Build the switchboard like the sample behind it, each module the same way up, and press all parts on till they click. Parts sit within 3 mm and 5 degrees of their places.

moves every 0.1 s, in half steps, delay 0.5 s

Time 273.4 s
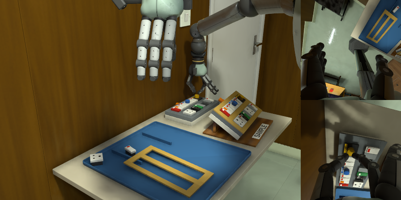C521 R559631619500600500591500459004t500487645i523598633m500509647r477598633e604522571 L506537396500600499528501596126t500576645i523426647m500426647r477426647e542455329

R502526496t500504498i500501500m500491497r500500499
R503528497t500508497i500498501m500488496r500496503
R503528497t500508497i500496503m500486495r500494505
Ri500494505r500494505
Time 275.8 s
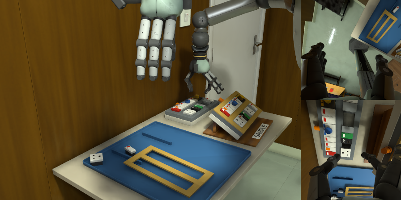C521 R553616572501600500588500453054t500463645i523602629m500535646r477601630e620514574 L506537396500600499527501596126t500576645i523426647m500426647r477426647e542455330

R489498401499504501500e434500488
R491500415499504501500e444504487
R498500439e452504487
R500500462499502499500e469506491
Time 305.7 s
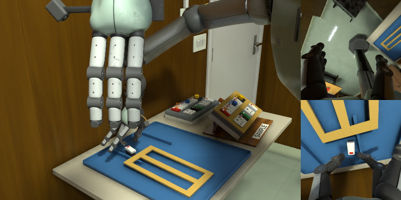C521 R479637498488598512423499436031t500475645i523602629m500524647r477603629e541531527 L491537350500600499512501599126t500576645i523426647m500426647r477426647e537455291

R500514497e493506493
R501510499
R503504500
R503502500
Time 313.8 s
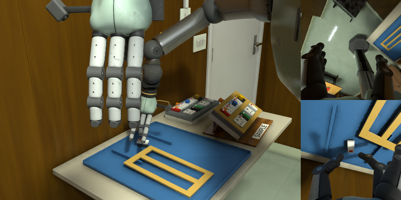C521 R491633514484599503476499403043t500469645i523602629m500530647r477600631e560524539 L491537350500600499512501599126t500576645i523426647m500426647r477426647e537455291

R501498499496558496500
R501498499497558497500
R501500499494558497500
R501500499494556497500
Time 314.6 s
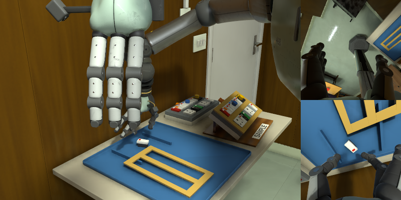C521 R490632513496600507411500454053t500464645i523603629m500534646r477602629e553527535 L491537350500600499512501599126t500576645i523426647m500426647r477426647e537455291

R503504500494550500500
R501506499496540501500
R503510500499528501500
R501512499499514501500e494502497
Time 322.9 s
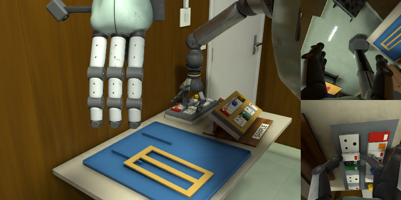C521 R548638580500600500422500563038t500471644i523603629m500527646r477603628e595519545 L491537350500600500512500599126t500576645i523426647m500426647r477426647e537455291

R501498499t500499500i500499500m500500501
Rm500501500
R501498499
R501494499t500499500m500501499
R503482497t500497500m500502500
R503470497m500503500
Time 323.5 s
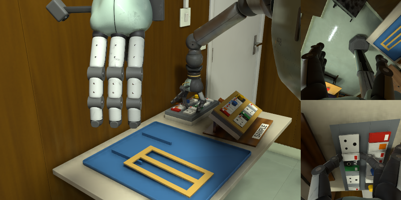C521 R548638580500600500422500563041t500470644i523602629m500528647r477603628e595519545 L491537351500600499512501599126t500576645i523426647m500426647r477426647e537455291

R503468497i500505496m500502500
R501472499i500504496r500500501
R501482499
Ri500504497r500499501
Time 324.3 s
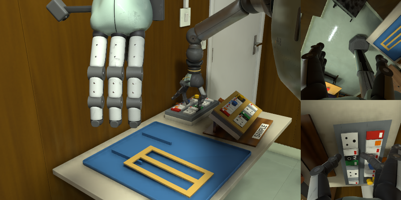C521 R548631580500600500422500563048t500467644i523599632m500532646r477604628e599516545 L491537350500600499512501599126t500576645i523426647m500426647r477426647e537455291

R506500497503500506500t500508500m500492500
R506498497504500504500t500511500m500490500
R503498497504500504500t500511500m500489500
R501498499504500504500t500501500i500499501m500497499r500499501
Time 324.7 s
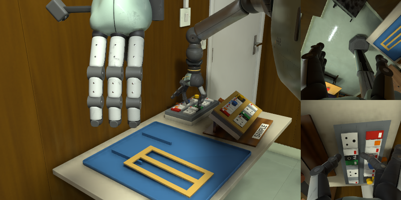C521 R548632580500600501422500563048t500467644i523603629m500532646r477603629e599516545 L491537351500600499512501599126t500576645i523426647m500426647r477426647e537455291

R501500499t500505499i500496504m500492498r500497503
Rt500501500i500499500m500498500r500500501
Rt500504501i500500499m500497501
Rt500503501i500502498r500501499
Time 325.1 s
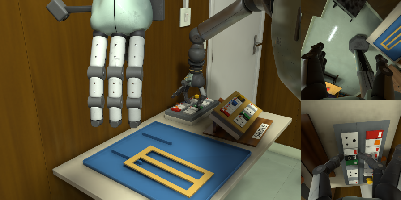C521 R549632580496600503422495563028t500476645i523603629m500522647r477603629e602514545 L491537351500600499512501599126t500576645i523426647m500426647r477426647e537455291

Rt500502499i500501499m500497499
R501500499t500501500i500501500m500499500
R501508499t500501500r500503498
R503518497
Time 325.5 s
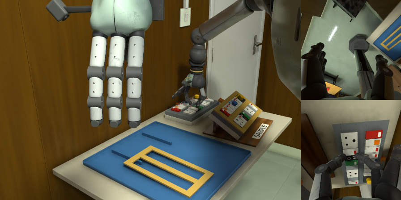C521 R549632580495600504422494563021t500479644i523601630m500518646r477602630e602514545 L491537351500600499512501599126t500576645i523426647m500426647r477426647e537455291

R503526497r500501498
R502528496r500501499
R502530496
R500528497t500504499i500499501m500496499r500499501
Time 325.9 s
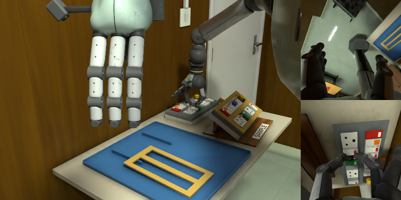C521 R549633580495600504422494563017t500481645i523603629m500516646r477601631e602515545 L491537351500600499512501599126t500576645i523426647m500426647r477426647e537455291

R500524500499500501500t500506498i500496504m500490497r500495505
Rt500507498i500492506m500488497r500494505
Ri500493506r500494505
Ri500494505r500494505
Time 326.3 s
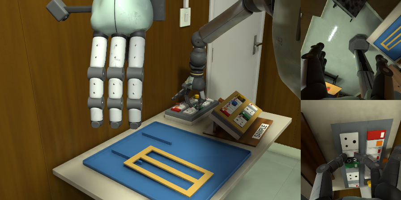C521 R549636580495600505423493563016t500482644i523603629m500516645r477603629e600516545 L491537350500600500512500599126t500576645i523426647m500426647r477426647e537455291

R494514503t500493504i500507494m500513504r500505495
R499492501t500487504i500506495m500518504
R499470493501496501500t500482504i500504497m500520503r500504496
R493462466501486501500t500483502i500504496m500518502r500504496
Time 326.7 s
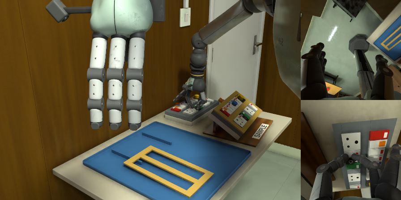C521 R550637579495600504423494563002t500486642i523596635m500506643r477597634e600516545 L491537350500600500512500599126t500576645i523426647m500426647r477426647e536455291

R482462432501474501500t500488500m500513501
R472470403501462499500t500490499m500512500r500504496
R462480390501454499500t500490500m500511500
R457490387500452497500t500489500m500511500
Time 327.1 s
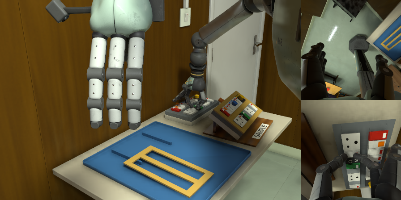C521 R549634579495600504422494562025t500477645i523600632m500520646r477598633e602515545 L491537351500600499512501599126t500576645i523426647m500426647r477426647e537455291

R457494387500452497500t500492500
R458496388501452499500
R458496386501452499500r500504497
R458496386501452499500
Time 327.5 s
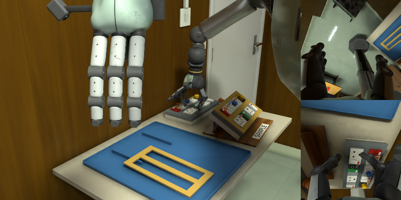C521 R543628560494600503408493539054t500463645i523602629m500535647r477597634e605512545 L491537350500600500512500599126t500576645i523426647m500426647r477426647e537455291

R458496386501452499500
R458498386501454499500r500504496e422536496
R459502387501454499500
R455502386503452500500r500504497
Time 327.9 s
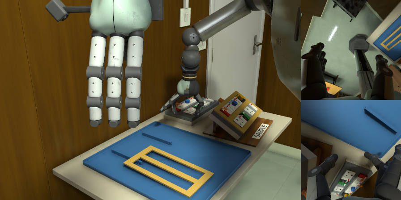C521 R533628535495600502400495503069t500456645i523602629m500542647r477597634e598516545 L491537351500600499512501599126t500576645i523426647m500426647r477426647e537455291

R458506386501452499500r500503498
R458508386501452499500r500503497
R459508387503452500500
R465510401503460500500r500502498e402528455
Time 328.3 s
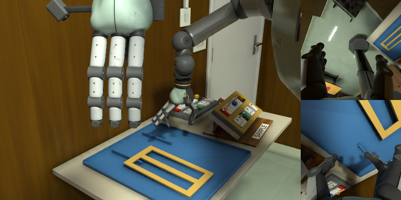C521 R524627510495600502406496467069t500456645i523603629m500543647r477599632e582523544 L491537350500600499512501599126t500576645i523426647m500426647r477426647e537455291

R473514421501468501500e416508458
R482514449501478501500e443504469
R490512469500486500500
R496510484
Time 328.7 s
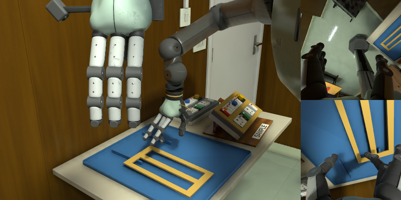C521 R515629485495600502424497435069t500456645i523603629m500543647r477600631e561533537 L491537350500600499512501599126t500576645i523426647m500426647r477426647e537455291

R503506494500498500500
R503502500
hold
hold
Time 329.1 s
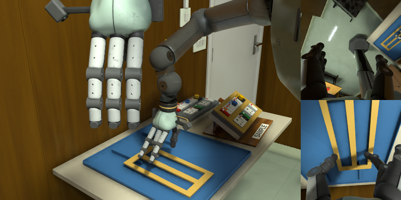C521 R510633472495600502437498422069t500456645i523603629m500543647r477601631e547535530 L491537350500600500512500599126t500576645i523426647m500426647r477426647e537455291

R501498499
Rt500499500m500501500
Rt500490500m500510500
Rt500470497m500530497r500502498
Rt500455489m500543491
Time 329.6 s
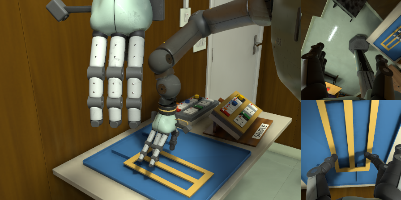C521 R510634471495600502438498422069t500456645i523603629m500543647r477601631e547536529 L491537350500600499512500599126t500576645i523426647m500426647r477426647e537455291

Rt500453481m500548482r500502497
Rt500465482
Rt500480486r500503496
Rt500492493m500506495
Rt500494495r500505495
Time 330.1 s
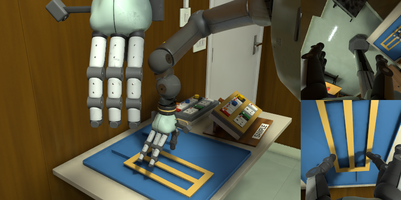C521 R510634471495600502438498422103t500440645i523603629m500561647r477601631e546536529 L491537350500600499512500599126t500576645i523426647m500426647r477426647e537455291

Rt500493494
Rt500496496m500501499
R503504500t500503502i500496502m500496502r500498499
R503512500t500507507i500492505m500492505r500494502
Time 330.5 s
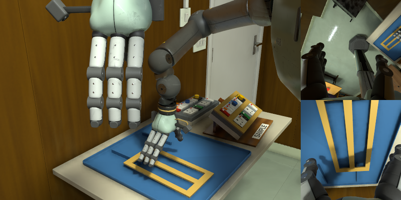C521 R510634471495600502438498422126t500403630i523603629m500601630r477599632e547536529 L491537350500600499512500599126t500576645i523426647m500426647r477426647e537455291

R501520499t500510509i500489506m500490506r500490504
R501524499t500510509i500490507m500494504r500491505
R501520499t500506504i500496502m500495503r500496502
R503512500t500504503i500497501m500496502r500497502
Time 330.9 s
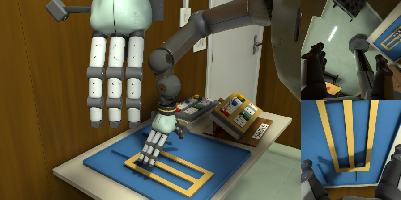C521 R510634471495600502438498422126t500398625i523602629m500601630r477600631e547536529 L491537350500600499512500599126t500576645i523426647m500426647r477426647e537455291

Ri500498501m500497502
Rr500499501
R501498499t500501501i500499501
hold
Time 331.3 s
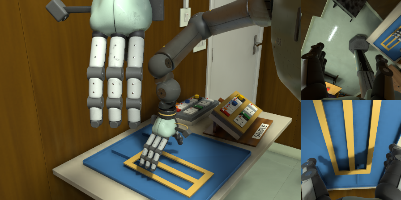C521 R510638471495600502438499422126t500407634i523591636m500591636r477590636e547538528 L491537350500600499512500599126t500576645i523426647m500426647r477426647e537455291

hold
hold
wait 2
R501512499500502500500
R503524497
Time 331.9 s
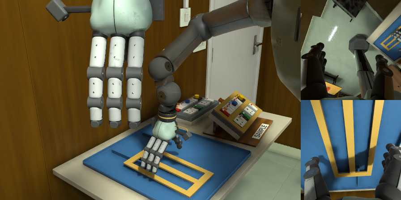C521 R510639471495600502438498422126t500410636i523588637m500588638r477588638e547539528 L491537350500600499512500599126t500576645i523426647m500426647r477426647e537455291

R503530497499502499500
R501532499
R501526499499500501500
R503518500
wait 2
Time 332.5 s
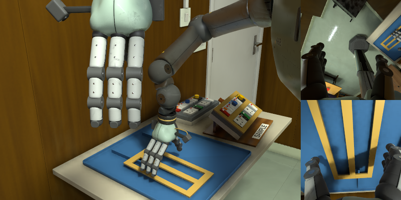C521 R510643471495600502437499423126t500410636i523588637m500588638r477588638e546541527 L491537350500600499512500599126t500576645i523426647m500426647r477426647e537455291

R501498499
hold
Rt500504502i500498501m500499501r500499501
Rt500507505i500495504m500495504r500495504
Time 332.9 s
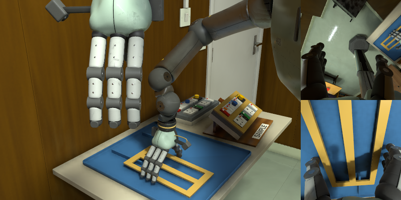C521 R510648471495600501437498423126t500410636i523588637m500588638r477588638e547543527 L491537350500600499512500599126t500576645i523426647m500426647r477426647e537455291

Rt500510507i500492506m500492506r500492506
Rt500508505i500489507m500489507r500489507
Rt500499499i500494504m500498501r500497502
Rt500510504i500497501m500496501r500496501
Rt500518508i500495501m500494502r500494502
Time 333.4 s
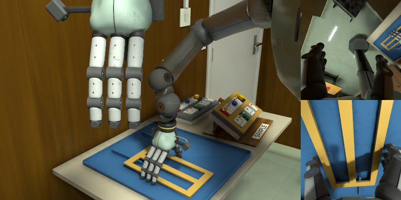C521 R510648471495600501437498423126t500413638i523587639m500587639r477587639e547543527 L491537350500600499512500599126t500576645i523426647m500426647r477426647e537455291

Rt500525510i500492503m500491504r500491503
Rt500523509m500490504r500490504
Ri500490505m500489505
hold
